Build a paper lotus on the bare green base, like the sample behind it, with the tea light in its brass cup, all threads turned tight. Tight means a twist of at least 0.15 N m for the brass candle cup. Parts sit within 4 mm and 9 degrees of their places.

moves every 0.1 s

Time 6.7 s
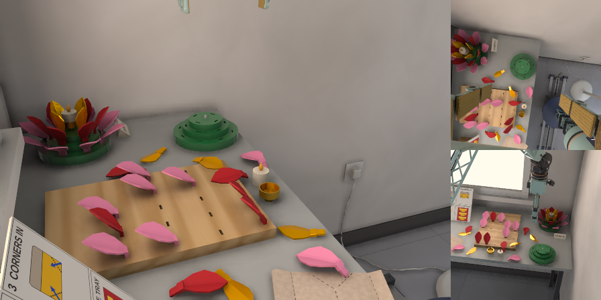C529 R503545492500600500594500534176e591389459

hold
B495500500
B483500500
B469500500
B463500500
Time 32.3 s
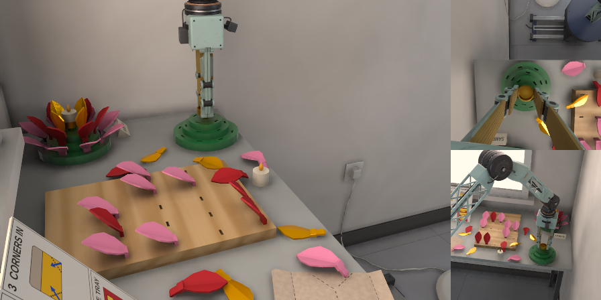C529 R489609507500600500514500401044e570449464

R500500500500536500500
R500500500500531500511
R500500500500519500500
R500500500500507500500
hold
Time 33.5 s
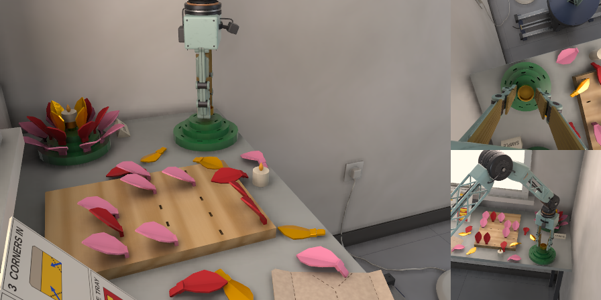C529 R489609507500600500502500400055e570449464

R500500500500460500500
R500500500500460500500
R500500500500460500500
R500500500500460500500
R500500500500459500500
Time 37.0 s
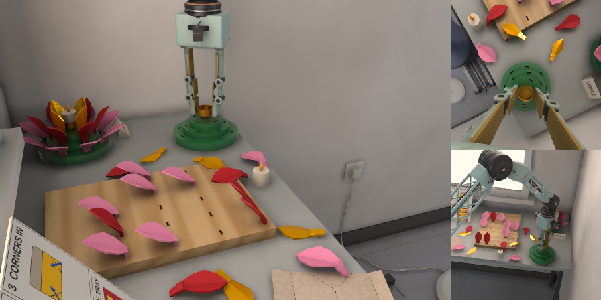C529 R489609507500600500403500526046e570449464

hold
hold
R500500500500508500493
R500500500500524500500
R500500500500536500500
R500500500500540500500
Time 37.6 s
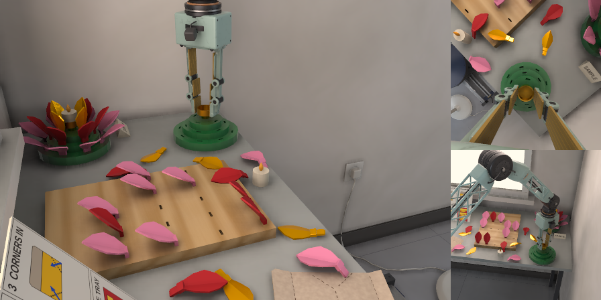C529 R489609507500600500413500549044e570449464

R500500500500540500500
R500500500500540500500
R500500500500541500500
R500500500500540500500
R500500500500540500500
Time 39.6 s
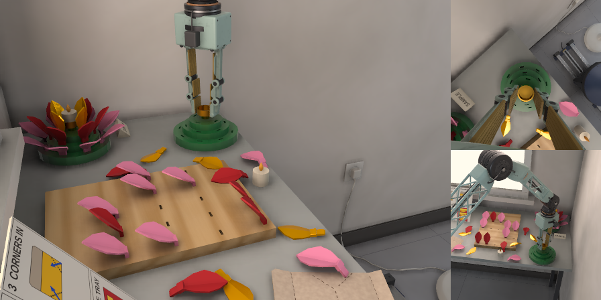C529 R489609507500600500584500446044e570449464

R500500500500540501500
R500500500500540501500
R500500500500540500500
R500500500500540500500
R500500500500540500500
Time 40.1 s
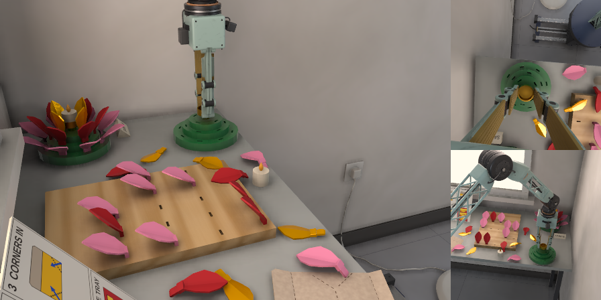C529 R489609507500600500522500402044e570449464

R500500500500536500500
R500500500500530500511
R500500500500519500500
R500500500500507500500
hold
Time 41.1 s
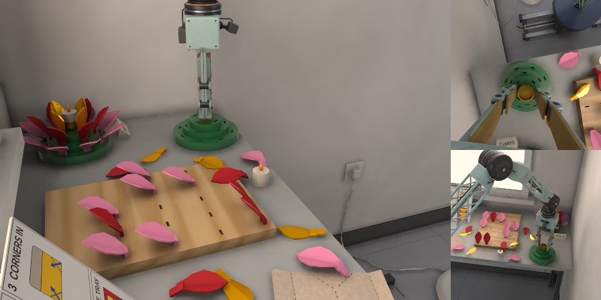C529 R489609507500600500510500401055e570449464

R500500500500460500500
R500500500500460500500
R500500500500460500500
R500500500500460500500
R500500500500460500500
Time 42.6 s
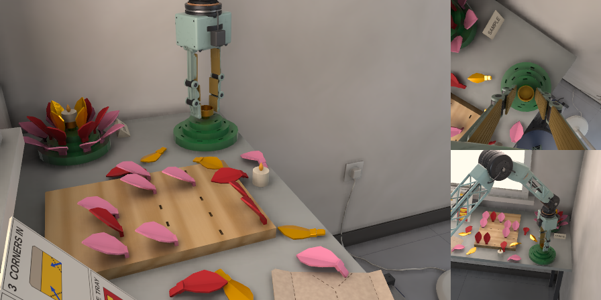C529 R489609507500600500564500577055e570449464

R500500500500460500500
R500500500500460500500
R500500500500460500500
R500500500501460500500
R500500500501460500500
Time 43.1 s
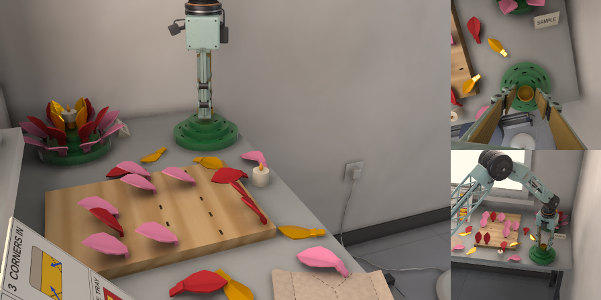C529 R489609507500600500492500600055e570449464

R500500500500460500500
R500500500500459500500
R500500500500460500500
R500500500500460500500
R500500500500460500500
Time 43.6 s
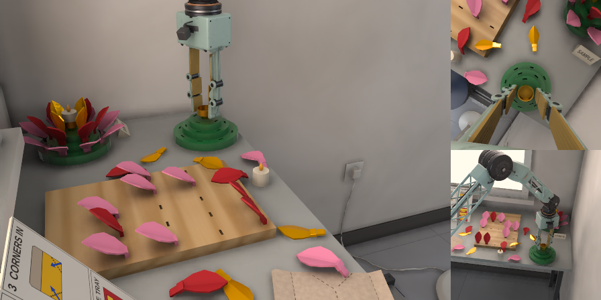C529 R489609507500600500424500565055e570449464

R500500500500462500500
R500500500500467500500
R500500500500476500500
R500500500500489500500
hold
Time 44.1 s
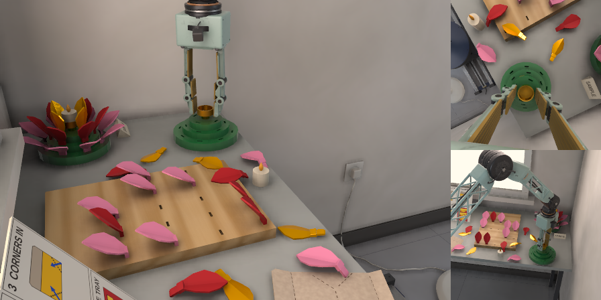C529 R489609507500600500403500526055e570449464

R500500500500500500500
R500500500500500500483
hold
hold
hold
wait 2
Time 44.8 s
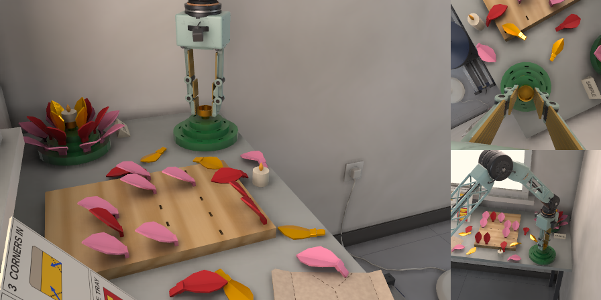C529 R489609507500600500403500526044e570449464

R500500500500508500492
R500500500500524500500
R500500500500536500500
R500500500500540500500
R500500500500540500500
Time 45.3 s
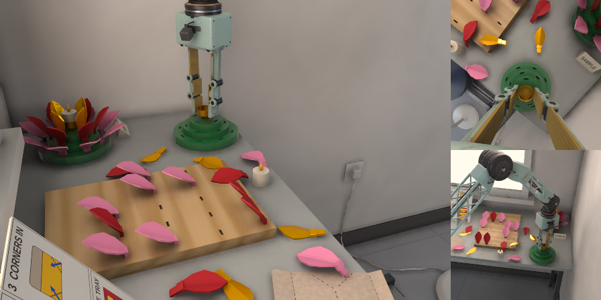C529 R489609507500600500427500568044e570449464

R500500500500541500500
R500500500500540500500
R500500500500540500500
R500500500500541500500
R500500500500541500500
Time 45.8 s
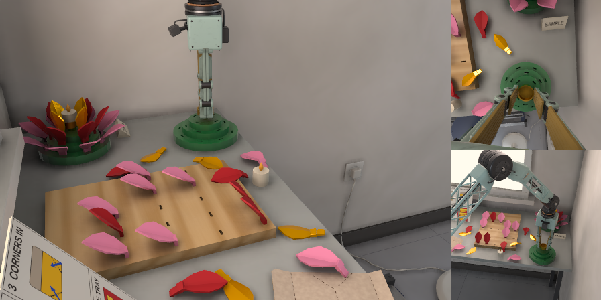C529 R489609507500600500496500600044e570449464

R500500500500540500500
R500500500500540500500
R500500500500540500500
R500500500500540500500
R500500500500541500500
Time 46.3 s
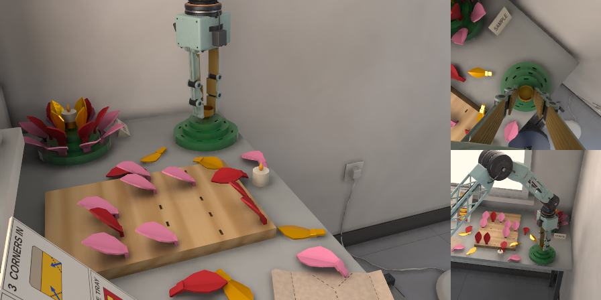C529 R489609507500600500567500574044e570449464

R500500500500541500500
R500500500500540500500
R500500500500540500500
R500500500500540500500
R500500500500540500500
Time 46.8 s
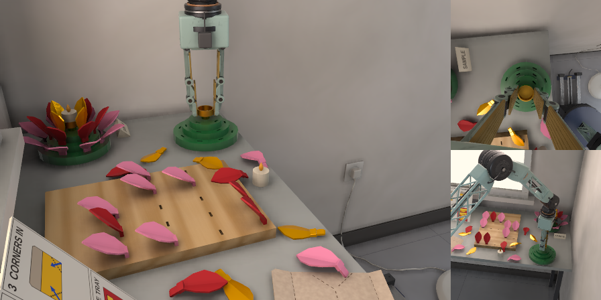C529 R489609507500600500599500512044e570449464

R500500500499540500500
R500500500500540500500
R500500500500536500500
R500500500500530500500
R500500500500530500500
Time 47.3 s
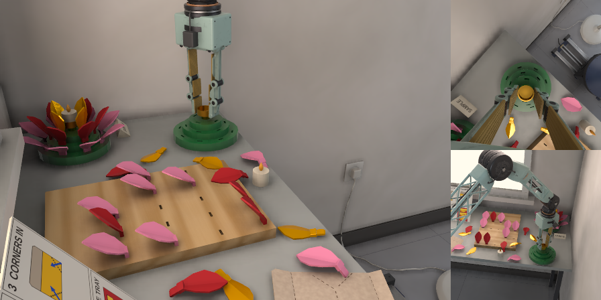C529 R489609507500600500579500439044e570449464

R500500500500533500500
R500501500500535500500
R500501500500535501500
R500501500500531500500
R500501500500524500500
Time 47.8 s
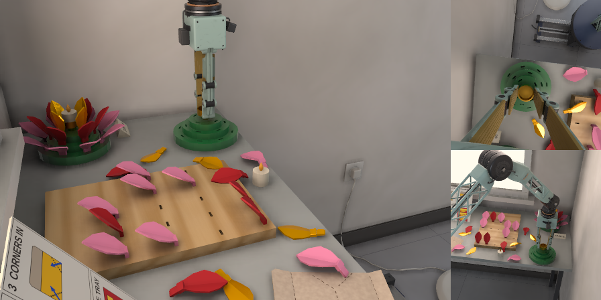C529 R489609507500600500528500404044e570449464

R500501500500514500500
hold
hold
hold
hold
R500501500500512500500
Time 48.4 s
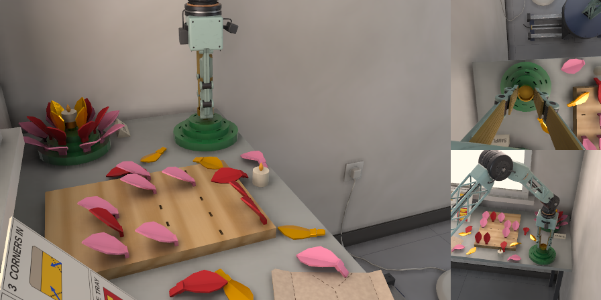C529 R489609507500600500517500401044e570449464

R500501500500521500500
R500501500500516500500
hold
hold
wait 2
R500501500500501500511
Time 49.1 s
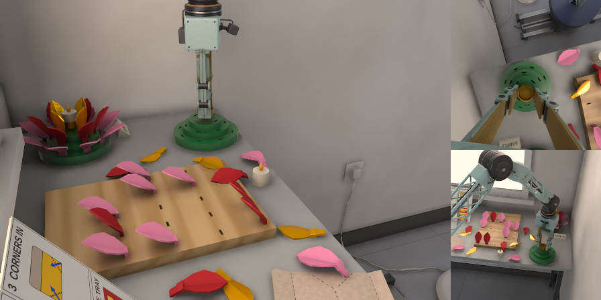C529 R489609507500600500497500400044e570449464

hold
hold
R500499500500501500500
hold
R500500500
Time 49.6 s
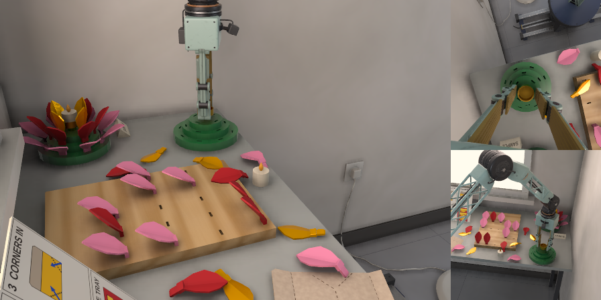C529 R489609507500600500496500400055e570449464

hold
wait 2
R500494500
R501487498
R505482490500499500500
R510483480500498500500
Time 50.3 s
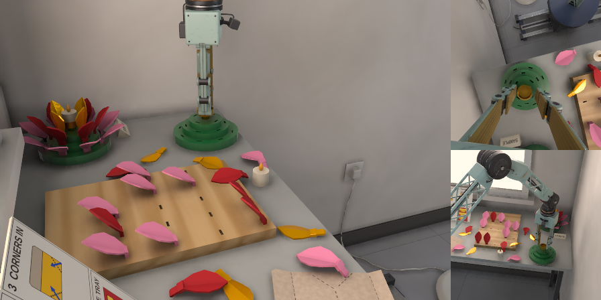C529 R490605505500600500497500400055e572446462

R517489468500497500500
R522496460500496499500
R524500456500495499500
R525500455499495499500
R525499455499496499500
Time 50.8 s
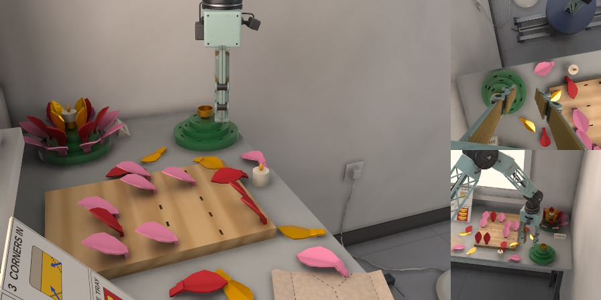C529 R502602484499600501504501400055e580434449

R525500455499496499500
R524500455498495499500
R524500456498495498500
R524500455498495498500
R523502456498495499500
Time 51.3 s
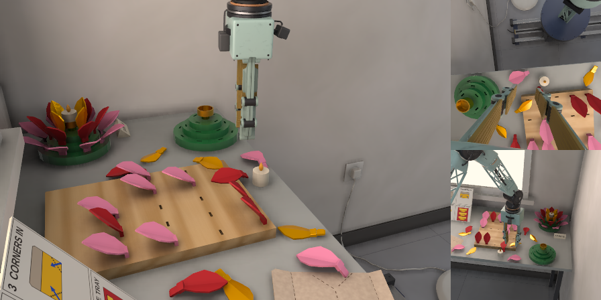C529 R516602459499600501513501401055e587425436

R521510463499496499500
R516519471
R509520482498499498500
R504515493
R501507498
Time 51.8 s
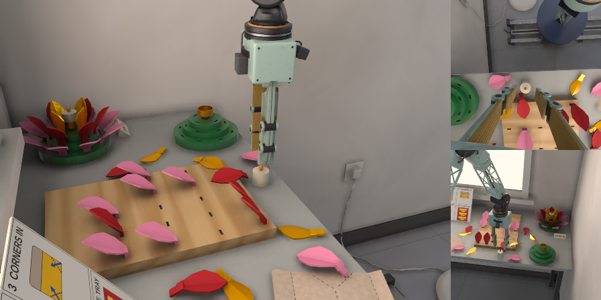C529 R523610446500600501517501401055e585426430

hold
R500500500
hold
hold
hold
hold
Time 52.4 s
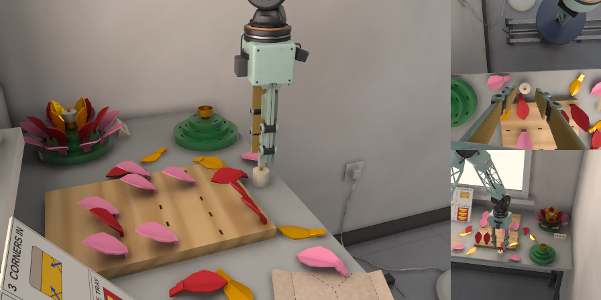C529 R523610446500600500517500401055e584426430

R500506501
R499514502
R499521502
R500524502
R500520501
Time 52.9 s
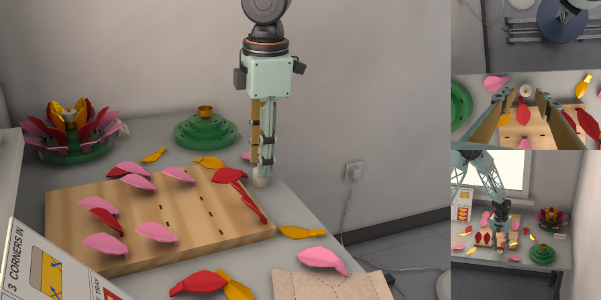C529 R523617446501600500517500401055e578431432

R500513500500500501500
R501505500
R500502500
hold
R500500500500500500479
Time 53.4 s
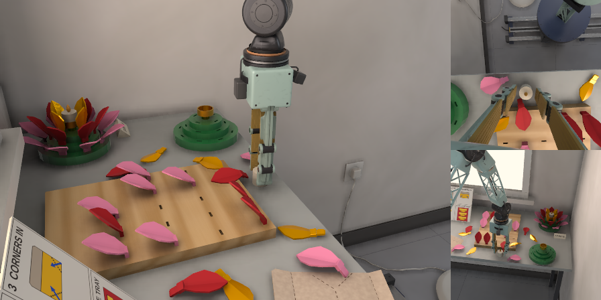C529 R523622446500600500517500401055e576433433

hold
hold
hold
hold
hold
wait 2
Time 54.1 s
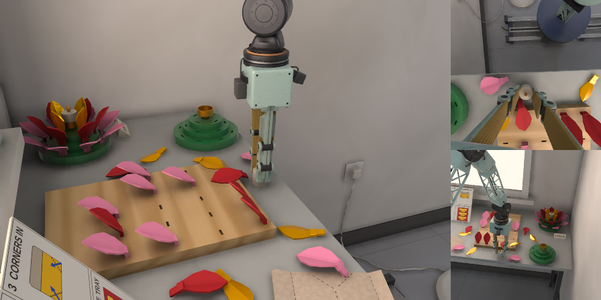C529 R523622447500600500517500401035e576433433

R500493500
R499485502500499500500
R494478510500495500500
R488476521500491500500
R482479533500486500500
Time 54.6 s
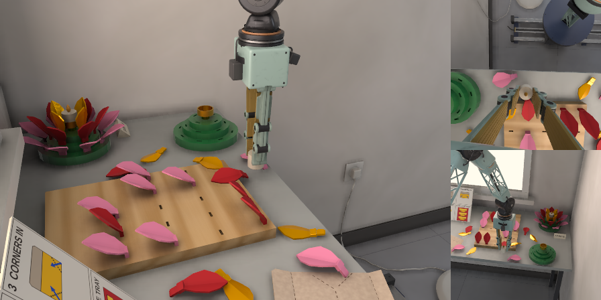C529 R520612453500600500527500404035e581429434

R479484540500483500500
R477487542500482499500
R477485542501482500500
R476485542501482501500
R477485543501482501500
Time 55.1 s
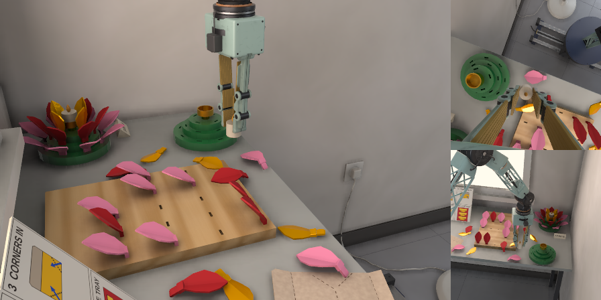C529 R507604476500600498558498419035e581432446

R476487543502481501500
R477487542502482501500
R477486542502482501500
R477487542501482501500
R478490540501483501500
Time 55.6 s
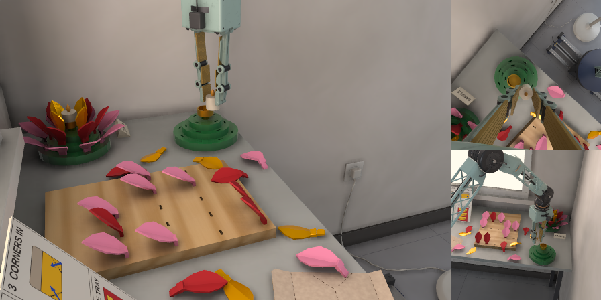C529 R494596499501600498583498444035e577439457

R481496535502485501500
R488505521502491501500
R495512508502497501500
R498509501
R500503499501500501500
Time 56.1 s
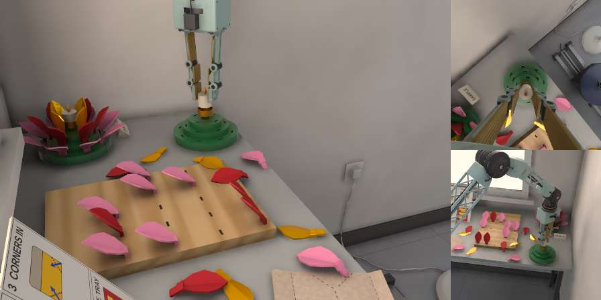C529 R489599507501600499589499454035e573445462

hold
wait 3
R500500500
hold
hold
R500501500
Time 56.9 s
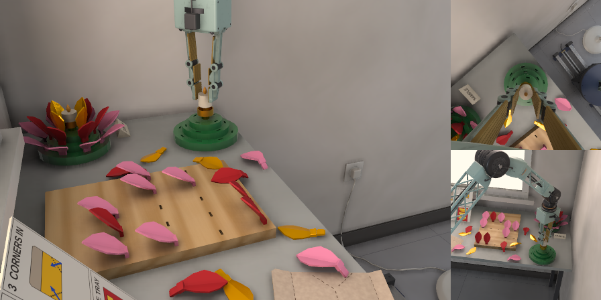C529 R489599507500600500589500454035e573445462

R500503500
R500505500
R500506500
R500508500
R500510500
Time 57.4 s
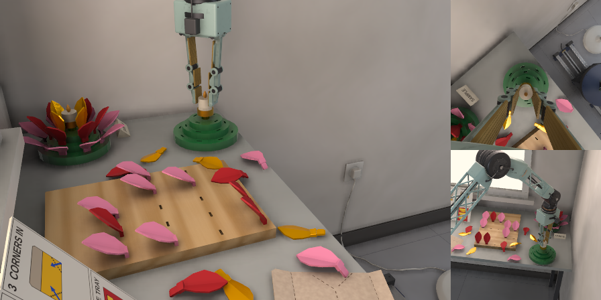C529 R489602507500600500589500454035e572446463

R500508500
R500504500
R500501500
hold
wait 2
R500500500500500500516
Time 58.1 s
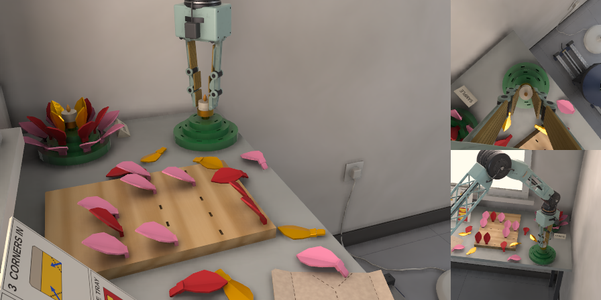C529 R489604507500600500589500454035e572447463

hold
hold
hold
hold
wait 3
R500494500
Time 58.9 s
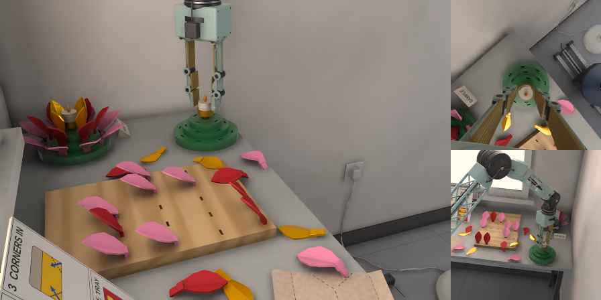C529 R489604507500600500589500454052e572447463

R499486498
R499476493500502500500
R498474485500505500503
R496485469500509500500
R493502454500512500505
